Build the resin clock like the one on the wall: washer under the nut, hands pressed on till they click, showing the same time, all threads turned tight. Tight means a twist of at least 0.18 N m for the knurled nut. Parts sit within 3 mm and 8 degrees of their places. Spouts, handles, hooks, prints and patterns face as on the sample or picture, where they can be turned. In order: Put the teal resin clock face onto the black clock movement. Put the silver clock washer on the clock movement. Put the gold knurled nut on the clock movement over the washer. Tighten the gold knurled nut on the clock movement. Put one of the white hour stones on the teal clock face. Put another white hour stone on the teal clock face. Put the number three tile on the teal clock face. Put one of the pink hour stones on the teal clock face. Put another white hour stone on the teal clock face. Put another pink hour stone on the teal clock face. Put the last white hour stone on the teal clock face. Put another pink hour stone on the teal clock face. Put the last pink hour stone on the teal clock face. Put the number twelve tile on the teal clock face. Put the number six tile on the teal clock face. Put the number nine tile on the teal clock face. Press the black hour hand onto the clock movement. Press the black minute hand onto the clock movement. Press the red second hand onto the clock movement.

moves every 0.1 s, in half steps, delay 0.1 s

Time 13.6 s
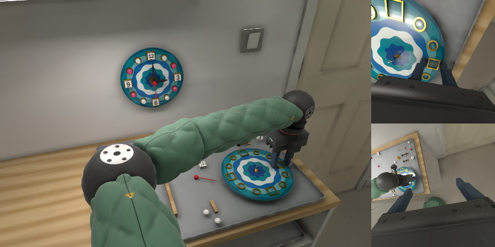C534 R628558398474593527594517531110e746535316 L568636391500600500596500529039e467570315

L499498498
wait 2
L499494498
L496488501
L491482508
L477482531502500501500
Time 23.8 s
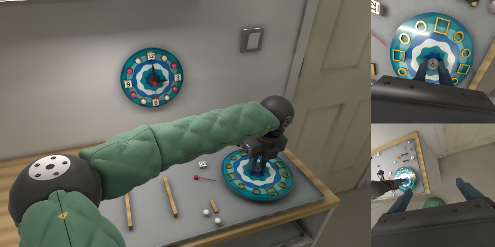C534 R628558398474593527594517531110e746536317 L548633386496599512596500529027e448566304

hold
L501498498
hold
hold
L498496499
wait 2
L499498496
hold
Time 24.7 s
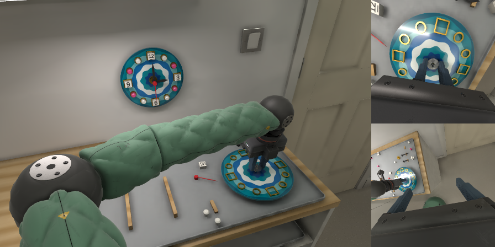C534 R628558398474593527594517531110e746536317 L547633386496599512596500529027e448566304

L499496496
L499496496
L501500498
L501504498
L499506498
L499508498
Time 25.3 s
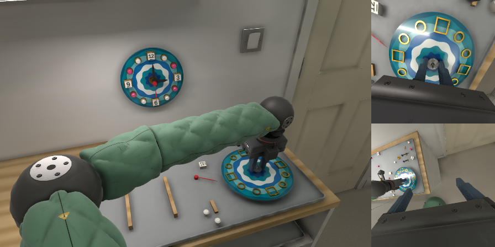C534 R628558398474593527594517531110e746536317 L548634386496599512596500529027e448566304

L499506498
L501502496
hold
hold
L499496498
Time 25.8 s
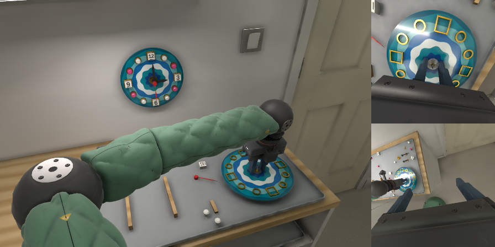C534 R628558398474593527594517531110e746536317 L548635386496599512596500529027e448567304

L499494498500500500511
hold
hold
hold
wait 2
L497490503
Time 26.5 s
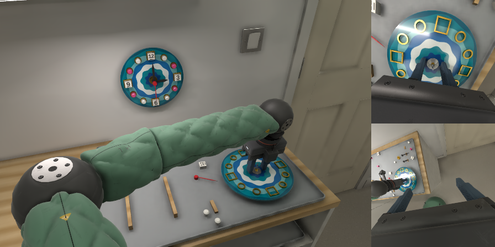C534 R628558398474593527594517531110e746536317 L548635386496599512596500529038e448567304

L493484510500496500500
L485482529500478500500
L478486548498458499497
L474492553497442497500
L475494551497432497500
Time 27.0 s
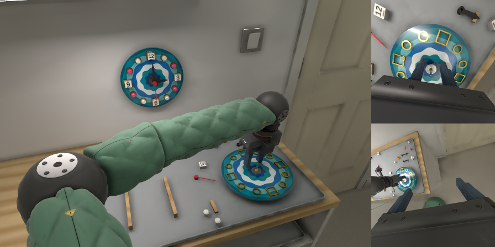C534 R628558398474593528594517531110e746536317 L545632392495599510590501544035e450566306

L475494549499428498500
L475494549499430498500
L475496549499430496500
L477496550499430496500
L478498548499432496500
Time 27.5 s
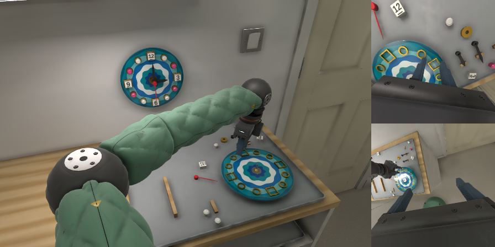C534 R628558398474593527594517531110e746536317 L538632408494600502539500592035e459568311

L477500550501430496500
L477500550502430494500
L477500550502432494500
L477502552503436497500
L477504550503444497500
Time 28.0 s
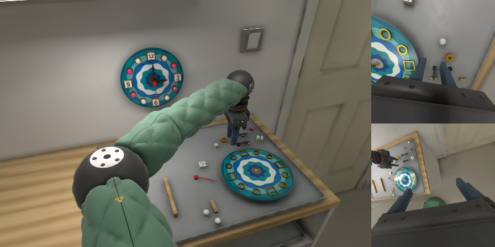C534 R628558398474593527594517531110e746536316 L532633422498600499476501597035e466571315

L483506539502466499500
L489508524502486501500
L495504509
hold
hold
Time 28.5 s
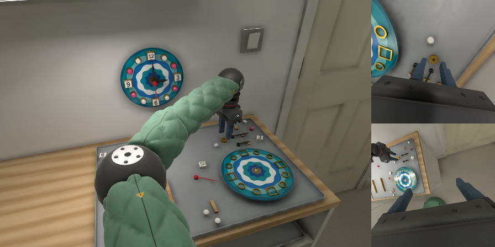C534 R628558398474593527594517531110e746536316 L529635430499600500455500589035e471572317

L499508498
L499518498
L499522498
L499518498501500498500
L499512498
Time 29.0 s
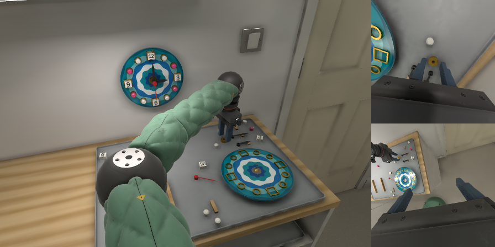C534 R628558398474593527594517531110e746536316 L529639431499600500455500589035e471574317

L499506498
hold
hold
L499498496500500500465
hold
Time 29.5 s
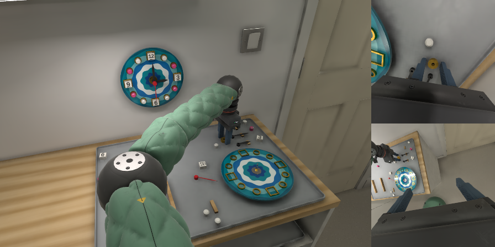C534 R628558398474593527594517531110e746536316 L529641431500600500455500589035e471576317

hold
hold
hold
hold
L501488498
L501476496
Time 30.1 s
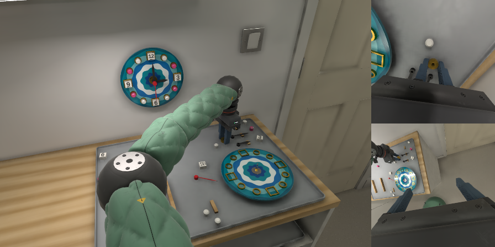C534 R628558398474593527594517531110e746536316 L529641430500600500455500589025e471576317

L504460487500490500500
L507450477500478500500
L514448460500458500500
L520454445500438500500
L524462438500430500500
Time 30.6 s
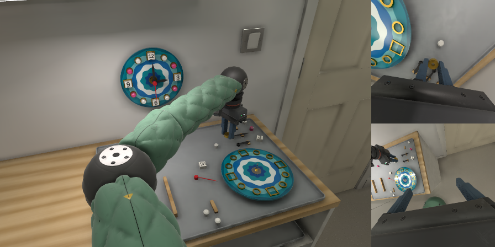C534 R628558398474593527594517531110e746536316 L531631425500600500435500576025e467571315

L528468433500426500500
L529478429498426499500
L529482427498426499500
L529486429501428498500
L529488429501426498500
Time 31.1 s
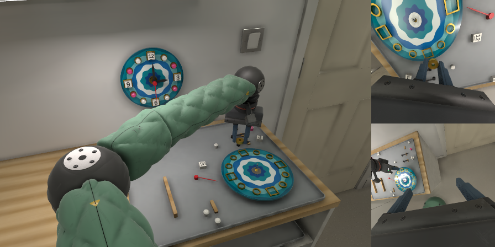C534 R628558398474593527594517531110e746536316 L539625407500600500402500519025e457567310

L529492427498426499500
L529494429498430499500
L527498437500446500500
L522502444500464500500e495502496
L515506463498482499500e500506500
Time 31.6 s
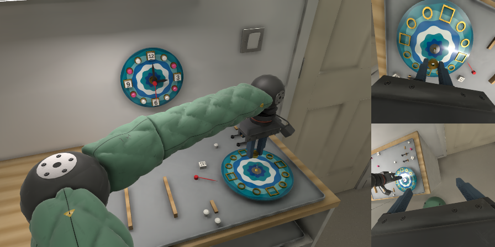C534 R628558398474593527594517531110e746536317 L547624388500600500409500458025e450566306

L506506479e505506504
L503504490500498500500e505508504
hold
hold
L499498496
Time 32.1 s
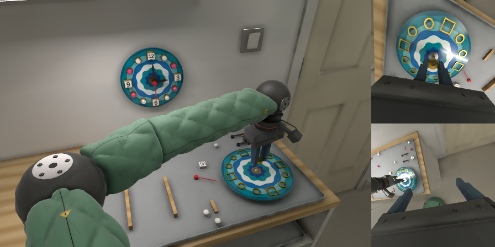C534 R628558398474593527594517531110e746536317 L548626385500600500411500455025e449566305

hold
hold
L499500498
L499504498
L499506498
L499506498
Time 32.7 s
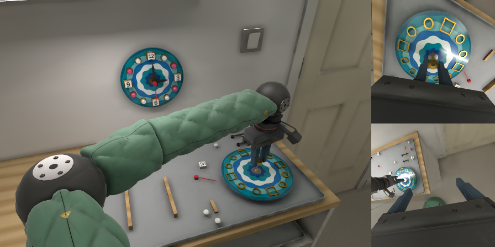C534 R628558398474593527594517531110e746536317 L548627385500600500411500455025e449566305

L499508498
L499508498
L499508496
L499508496
L499510498
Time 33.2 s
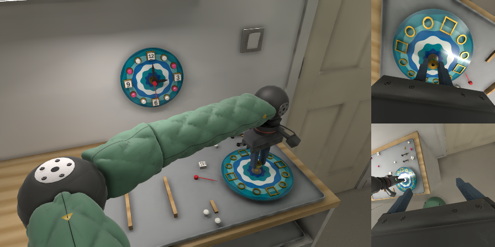C534 R628558398474593527594517531110e746536317 L548630385500600500411500455025e449568305

L501508498
L501508498
L501508498
L499508498
L499508498
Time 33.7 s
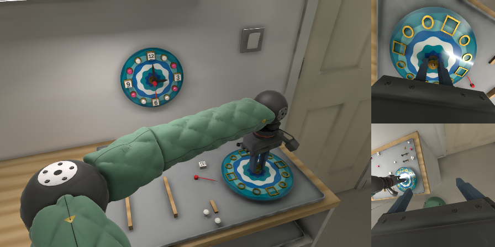C534 R628558398474593527594517531110e746536317 L548633385500600500411500455025e449570305

L499504498
hold
hold
L499498496500506500500
L499498496500518500500
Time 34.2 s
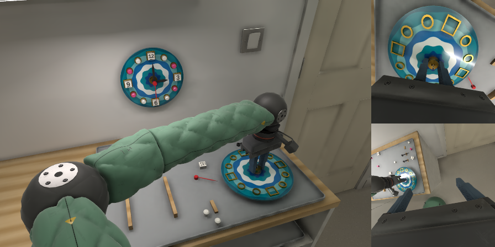C534 R628558398474593527594517531110e746536317 L548634385500600500410500456025e449570305

L499498496500550500500
L499498498500584500500
L499498498500600500500
L499498498500604500500
L499498498500602500500
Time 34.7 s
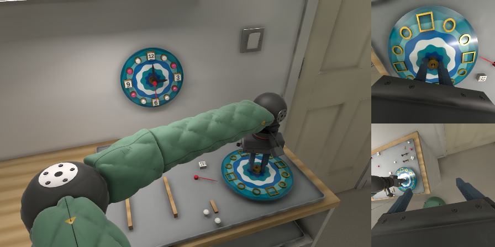C534 R628558398474593527594517531110e746536317 L548634385500600500404500528025e449570305

L501498496500602500500
L501498496500600500500
L499498496500598500500
L499498498500576500500
L499498498500548500500
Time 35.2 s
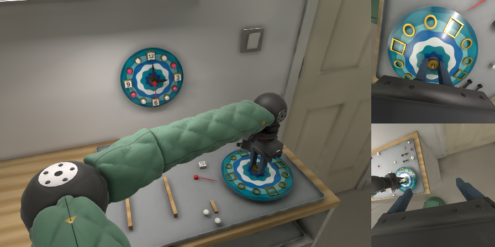C534 R628558398474593527594517531110e746536317 L548634385500600500460500591025e449570305

L499498498500536500500
L499498498500534500500
L499498496500534500500
L501498496500538500500
L501498498500562500500
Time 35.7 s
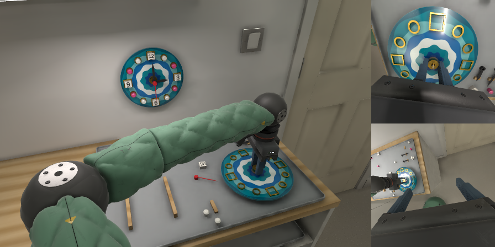C534 R628558398474593527594517531110e746536317 L548634385500600500492500600025e449570305

L501498498500588500500
L499498496500600500500
L499498496500602500500
L499498498500602500500
L499498498500604500500
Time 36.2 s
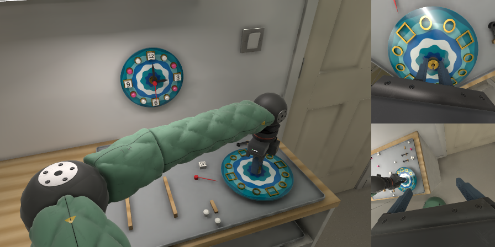C534 R628558398474593527594517531110e746536317 L548634385500600500566500575025e449570305

L499498498500602500500
L499498498500604500500
L499498498500602500500
L499498496500596500500
L499498496500572500500
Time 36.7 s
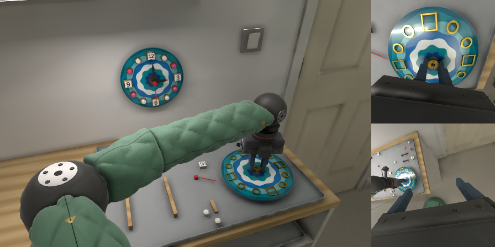C534 R628558398474593527594517531110e746536317 L548634385500600500599500489025e449570305

L501498498500548500500
L501498498500538500500
L499498498500534500500
L499498498500534500500
L499498498500532500500
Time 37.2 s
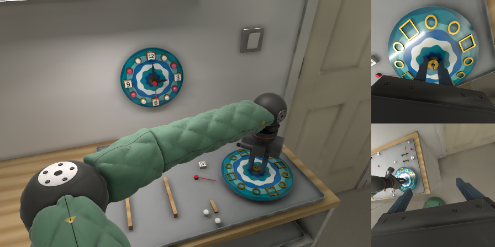C534 R628558398474593527594517531110e746536317 L548634385500600500585500448025e449570305

L499498498500518500500
L499498498500506500500
hold
hold
L499498496500500500510
L499498496500500500508
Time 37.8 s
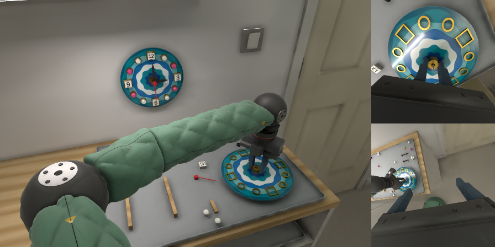C534 R628558398474593527594517531110e746536317 L548634385500600500579500438025e449570305

hold
L501498498
L501496498500476500500
L501496498500434500500
L499496498500406500500
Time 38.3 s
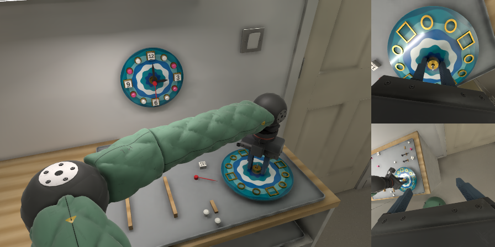C534 R628558398474593527594517531110e746536317 L548634385500600500591500458033e449570305

L499498498500398500500e508500507
L499498498500394500500
L499496496500396500500
L499494496500396500500
L499498496500394500500
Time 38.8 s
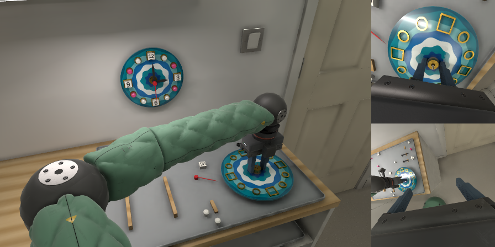C534 R628558398474593527594517531110e746536316 L547634385500600500586500551033e449569305

L501498498500394500500
L501496498500394500500
L499496498500396500500
L499498498500398500500
L499498498500394500500
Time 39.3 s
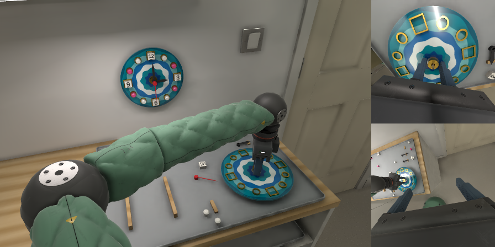C534 R628558398474593527594517531110e746536316 L548634385500600499507501600033e449570305

L499496496502394501500
L499496496501396502500
L501496498500396500500
L501496498500394500500
L499498498500396500500
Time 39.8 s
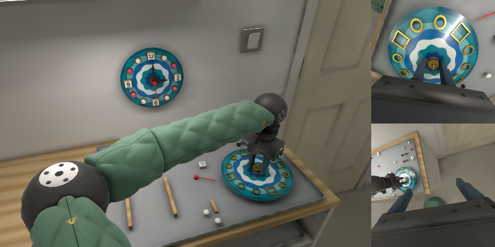C534 R628558398474593527594517531110e746536316 L548634385500600500420500560033e449570305

L499496498500396500500
L499496498500394500500
L499496498500394500500
L501496498500394500500
L501496498500396500500
